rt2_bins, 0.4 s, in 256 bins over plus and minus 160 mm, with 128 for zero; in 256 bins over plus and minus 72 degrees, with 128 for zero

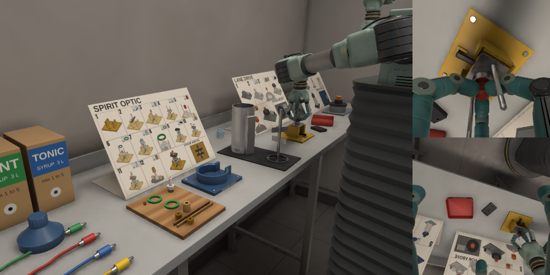R 394 -383 371, 0 0 -100, 0 100 0, 142, tips 0 -82 147, 71 41 147, -71 41 147. L 522 -81 83, 0 -3 -100, 29 96 -3, 10, tips 0 14 132, 11 -5 132, -12 -6 132. Base. Camera -306 1088 458, 75 -58 -32, -61 -79 -1

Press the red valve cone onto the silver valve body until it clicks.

0 128 128 128 128 128 128 0 128 128 128 128 128 128 128 128 128 128 128 132 128 128 128 255 128 128 128 128 128 128 128 128 128 128 128 128
